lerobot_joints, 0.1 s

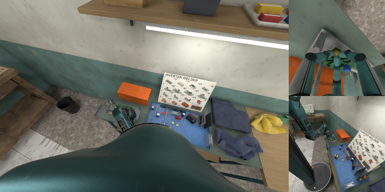R joints -44 3 95 -34 -106 -52, 376 196 42, 27 18 -95, -10 98 16, 9, tips 0 -19 152, 13 8 151, -4 2 147. Torso joints 791. Base. Camera 98 15 852, 53 10 -84, 19 -98 0
{"j1.pos": -44.4, "j2.pos": 3.3, "j3.pos": 95.4, "j4.pos": -34.2, "j5.pos": -106.2, "j6.pos": -51.8, "grip.pos": 6, "thumb_x.pos": 0.0, "thumb_y.pos": -19.3, "thumb_z.pos": 151.9, "index_x.pos": 13.1, "index_y.pos": 7.6, "index_z.pos": 151.1, "middle_x.pos": -3.9, "middle_y.pos": 2.3, "middle_z.pos": 147.1, "t1.pos": 791.3, "forward.pos": 0.0, "left.pos": 0.0, "turn_left.pos": 0.0}

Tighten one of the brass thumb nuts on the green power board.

{"j1.pos": -44.3, "j2.pos": 3.6, "j3.pos": 94.9, "j4.pos": -34.2, "j5.pos": -106.1, "j6.pos": -52.0, "grip.pos": 10, "thumb_x.pos": 0.0, "thumb_y.pos": -20.3, "thumb_z.pos": 151.9, "index_x.pos": 13.7, "index_y.pos": 7.3, "index_z.pos": 150.9, "middle_x.pos": -8.0, "middle_y.pos": 4.3, "middle_z.pos": 149.3, "t1.pos": 791.2, "forward.pos": -0.2, "left.pos": 0.0, "turn_left.pos": 0.0}
